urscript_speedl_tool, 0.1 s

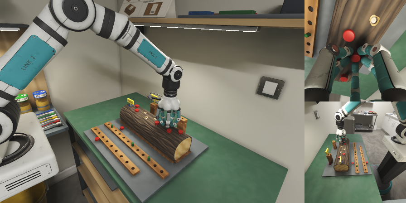R 92 429 658, 0 100 0, 98 0 21, 27, tips 0 -21 146, 20 -6 146, 13 18 146, -12 17 146, -20 -6 146. Base. Camera 561, 2 43 90, 100 -4 0

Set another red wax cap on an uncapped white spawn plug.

speedl(in_tool([0.016, -0.010, -0.083, 0.01, -0.01, 0.04]), a=5)
rq_move(201)
set_thumb([0.000, -0.039, 0.000])
set_index([0.029, -0.013, -0.001])
set_middle([0.020, 0.032, -0.001])
set_ring([-0.024, 0.033, -0.001])
set_little([-0.033, -0.015, -0.001])
set_base([0.000, 0.000, 0.00])
